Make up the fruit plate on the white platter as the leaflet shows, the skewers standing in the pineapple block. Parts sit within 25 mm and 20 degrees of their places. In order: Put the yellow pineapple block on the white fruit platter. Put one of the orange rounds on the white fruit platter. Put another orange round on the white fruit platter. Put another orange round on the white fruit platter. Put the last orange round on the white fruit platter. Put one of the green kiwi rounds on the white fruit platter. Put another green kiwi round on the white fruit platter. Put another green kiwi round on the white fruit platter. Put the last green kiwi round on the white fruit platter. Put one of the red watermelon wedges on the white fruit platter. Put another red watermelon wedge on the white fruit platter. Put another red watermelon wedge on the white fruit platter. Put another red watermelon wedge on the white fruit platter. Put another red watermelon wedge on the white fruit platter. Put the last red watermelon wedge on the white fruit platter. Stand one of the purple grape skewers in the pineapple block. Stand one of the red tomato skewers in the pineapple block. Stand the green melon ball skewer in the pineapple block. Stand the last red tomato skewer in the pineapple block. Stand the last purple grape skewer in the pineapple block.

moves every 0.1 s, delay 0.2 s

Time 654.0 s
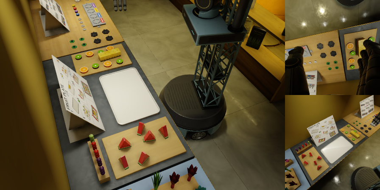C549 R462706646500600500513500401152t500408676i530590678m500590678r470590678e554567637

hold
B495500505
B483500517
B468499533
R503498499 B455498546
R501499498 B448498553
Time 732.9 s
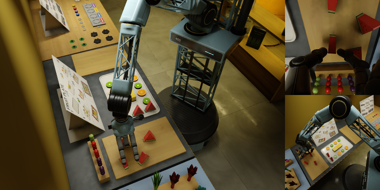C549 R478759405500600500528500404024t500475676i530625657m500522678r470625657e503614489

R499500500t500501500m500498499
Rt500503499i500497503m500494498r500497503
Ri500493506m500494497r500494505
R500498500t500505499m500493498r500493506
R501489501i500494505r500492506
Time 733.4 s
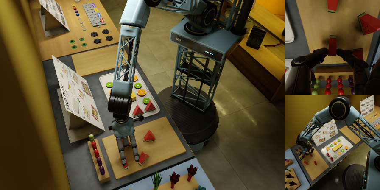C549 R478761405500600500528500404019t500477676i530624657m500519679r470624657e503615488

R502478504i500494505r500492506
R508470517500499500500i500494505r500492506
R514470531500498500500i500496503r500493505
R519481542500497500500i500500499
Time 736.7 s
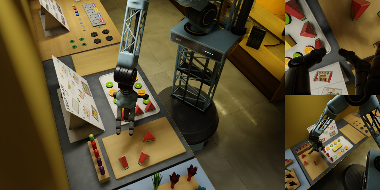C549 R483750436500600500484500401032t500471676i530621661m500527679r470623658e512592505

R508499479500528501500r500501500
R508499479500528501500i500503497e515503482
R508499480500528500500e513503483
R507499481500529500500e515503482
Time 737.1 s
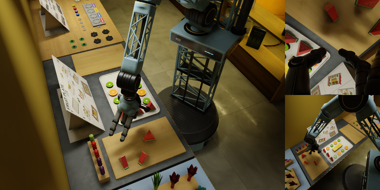C549 R487749426500600500443500418032t500471676i530622660m500527679r470625656e519593495

R508499480500529500500i500504496
R509499480500528500500
R508499480500528501500
R508500480500528501500i500503497
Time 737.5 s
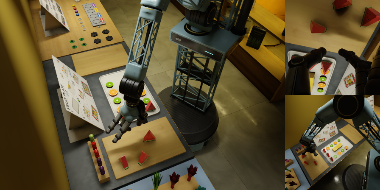C549 R490749418500600500413500450032t500471676i530622659m500527679r470625657e525594488

R508500479500528500500
R508500480499528500500i500503497
R508500479499529500500
R510500478500529500500
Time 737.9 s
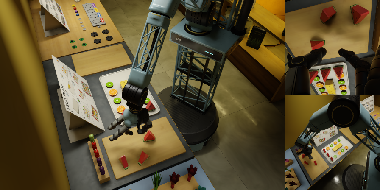C549 R494749409500600500400500491032t500471676i530621660m500527679r470625657e533597480

R510501476500528501500
R510502475500528501500i500503497
R510503474500527500500
R510505474500525500500
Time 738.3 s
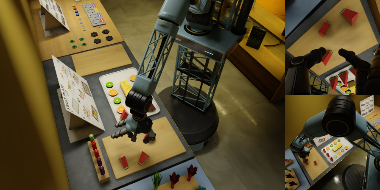C549 R498749399500600500406500535032t500471676i530621660m500527679r470625657e541601472

R508508479500519501500i500503497
R506509485499512501500
R503506493499506500500i500503497
Ri500503497
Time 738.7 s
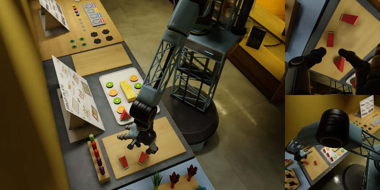C549 R501752389500600501423499564032t500471676i530619662m500527679r470625657e549607463

Ri500506495
R500500500
R500502500t500503500m500497500
R500510500t500506500m500494500
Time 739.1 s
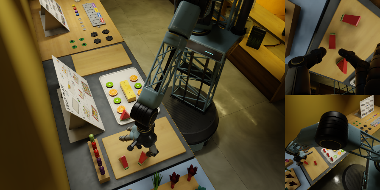C549 R502753387500600500425500566032t500471676i530620662m500527679r470625657e549609462

R500519500500499500500
R500521499t500506500m500494500
R500517500t500506500m500494500
R500508501t500506500m500494500
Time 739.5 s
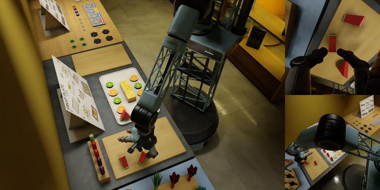C549 R502758387500600500425500566022t500476676i530624657m500522679r470625657e549611461

R500502500t500501499m500498499
Rt500504498i500498501m500493497r500498502
Ri500495504r500495504
Ri500494505r500493506
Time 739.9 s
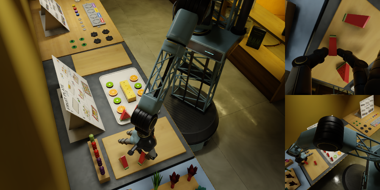C549 R502761387500600500425500566019t500478677i530624657m500520679r470625657e548614459

R500498501i500492506r500494505
R499487502i500492506r500493505
R498473507i500493505
R494462521500501500500i500493505r500495503
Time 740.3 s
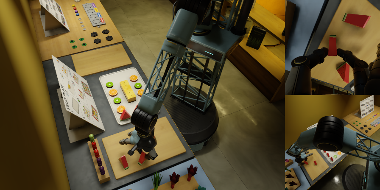C549 R502761387500600500425500566018t500478676i530617664m500519678r470618663e548614459

R490460537500502500500r500495504e498462530
R486468550500503500500e495461534
R484479558501504500500e494466533
R483489561501505499500r500499500e493472531
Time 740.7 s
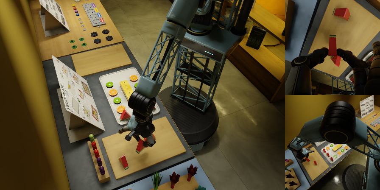C549 R499746399500600499426500567018t500478676i530609669m500519678r470612667e549601468

R483494562501506499500r500502498e491477529
R483497563501506500500
R483499563501506500500r500498501
R483501563501506500500
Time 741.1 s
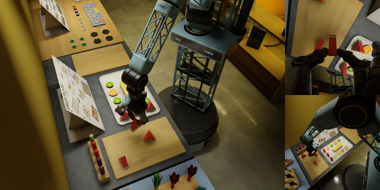C549 R492741425500600499431500573018t500478676i530608669m500519678r470610668e545588482

R482501562501506500500
R483500562501506500500
R483500563501507500500
R483500563500507500500
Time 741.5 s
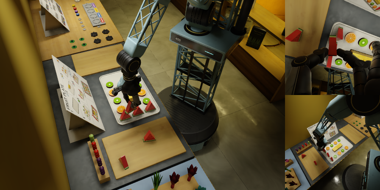C549 R484741453500600499438500579018t500478676i530608669m500519678r470608669e541581494

R483500562500507499500
R483500562501506499500
R483501562501506500500
R483501562501506500500
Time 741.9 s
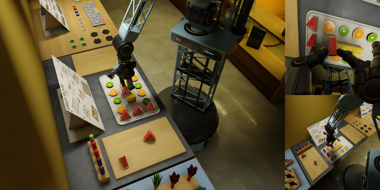C549 R477742480500600499447501585018t500478676i530608669m500519678r470608669e535576507

R483502563501506500500
R483504563501506500500
R483508561500505500500
R484517559500504500500e471507529
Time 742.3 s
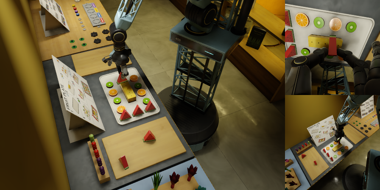C549 R470743508500600500455500589018t500478676i530608669m500519678r470608669e528574519

R485525555501504500500e465513527
R489534542501503500500e462520520
R492537528
R496531514500501501500
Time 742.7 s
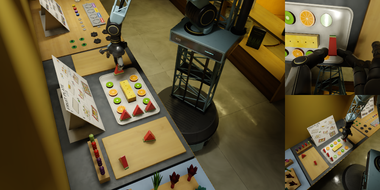C549 R463751532500600500460500592018t500478676i530608669m500519678r470608669e515577531

R499520504
R501509500
hold
R500500500
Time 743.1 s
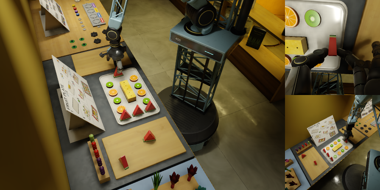C549 R462763538500600500461501592018t500478676i530608669m500519678r470608670e503585536

hold
Rt500503499m500495498
Rt500501500m500498500
R500499500t500499500m500501500
hold
Rt500499500m500501500
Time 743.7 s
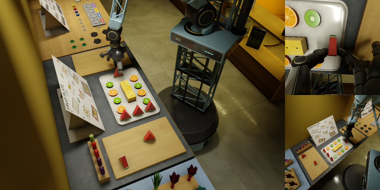C549 R462763538500600500461500592019t500478676i530608669m500520679r470608670e502586536

R500499500t500499500m500501500
R500495500t500497500m500503500
R500485500t500494500i500505496m500506500r500506496
R502475497i500511492r500511492
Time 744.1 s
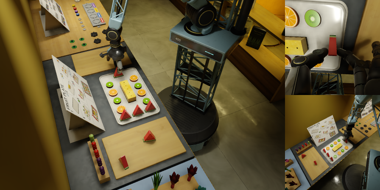C549 R462763538500600500461500592022t500476676i530608669m500521679r470608670e503585536

R507470483i500513491r500513491
R514470466501501500500i500511492m500501499r500511492
R518478453501502500500i500506495r500507494
R522487446500502499500i500503497
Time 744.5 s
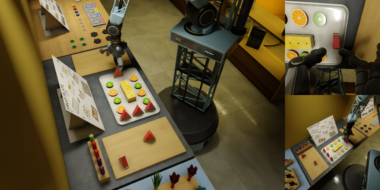C549 R464752533499600499462500592032t500471676i530619661m500527679r470619662e511579534

R522494444500503499500r500502498
R522496443500503500500i500504496r500503497
R523497442500503500500i500503497r500503497
R523498443500503500500r500505496
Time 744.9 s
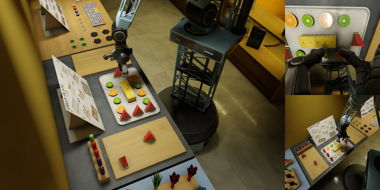C549 R473746510500600500466500594032t500471676i530620661m500526678r470621661e525575520

R523499444500503500500r500503497
R523499443500503500500i500503497
R522499443499503500500i500503497r500505496e519505475
R522499443499503500500r500503497e518506477
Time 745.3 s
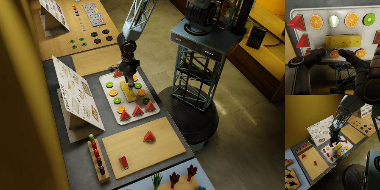C549 R483745485499600501470499595032t500471676i530619662m500526678r470621660e536576506

R522499444499503499500i500503497e521508475
R523499443500503499500i500503497r500504496e522509475
R523499443500503500500i500503497r500503497e522510475
R522500444499502500500i500504496r500503497
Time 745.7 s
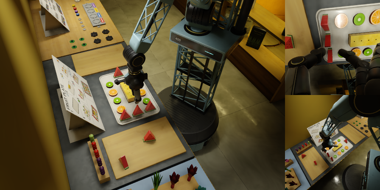C549 R492745459500600500475500597032t500471676i530617663m500526678r470620661e546579494

R523501444499502500500r500503497
R522504444499502500500i500506495r500503497
R521509447499502500500r500503497
R518513453499502500500r500503497
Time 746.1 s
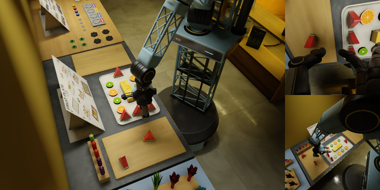C549 R502745435500600501479499598032t500471676i530615665m500526678r470618663e555584483

R513516467i500505496r500503497
R508516482i500505496r500505496
R503510494i500505496
Ri500505496
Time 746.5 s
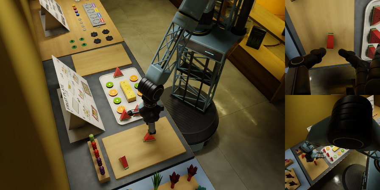C549 R509751417500600501481499598032t500471676i530619662m500526678r470616665e561593472

Rr500505496
Rr500504496
R499502500t500503499m500499500
R500510500t500506499m500496500
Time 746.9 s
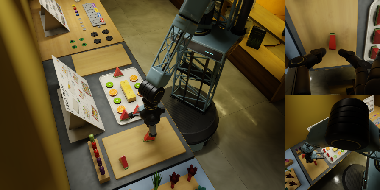C549 R510753416500600500481500598032t500471676i530623658m500526678r470621660e561595470

R500519500
R500521501t500505500m500496500
R500516501500501500500t500504500m500496500
R500508501t500504500m500496500
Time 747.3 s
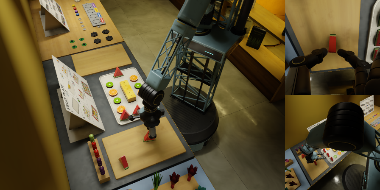C549 R510758416500600500481500598025t500475676i530623659m500523678r470620661e560597468

R500503500t500504500m500496500
R500500500t500500501m500499500
Rt500502499i500500499m500496498r500503498
Ri500497503m500495498r500499500
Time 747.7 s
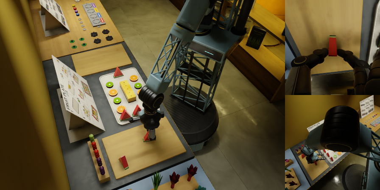C549 R510762416500600500482500598019t500478676i530623659m500521678r470620661e558600466

R500498501t500504498i500496504m500494498r500497502
R500487502i500497503m500495499r500494504
R499475505t500504499i500497503r500492506
R496465518500499500500r500492505
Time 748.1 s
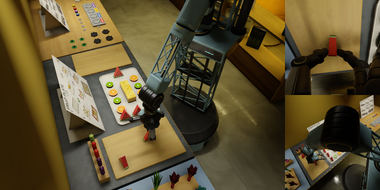C549 R510761416500600500482500598018t500478676i530619662m500520677r470619662e558600466

R492462533i500498501r500493505
R488468547500498500500
R487478554
R486488558501498500500
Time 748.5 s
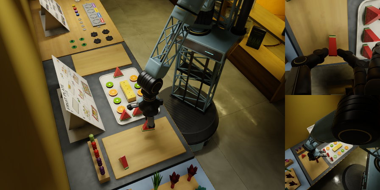C549 R507746426500600499481501598018t500478676i530614666m500520678r470610668e560589476

R486493559501497500500
R486497560501497499500
R485499560501497499500
R485501560501497500500
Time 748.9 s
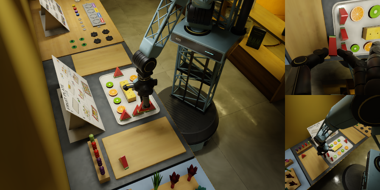C549 R501741452500600499476501597018t500478676i530610669m500520678r470609669e556578490

R486501560501497500500
R486500560501497500500e480490530
R485500560501497500500
R486501560501496500500
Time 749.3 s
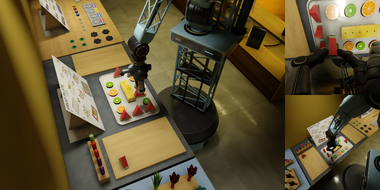C549 R495741478500600499472501596018t500479676i530609669m500520678r470609669e548573503

R486501559501497500500
R486501557500497500500
R487502556500497500500e485498525
R487505556501498500500e485502515
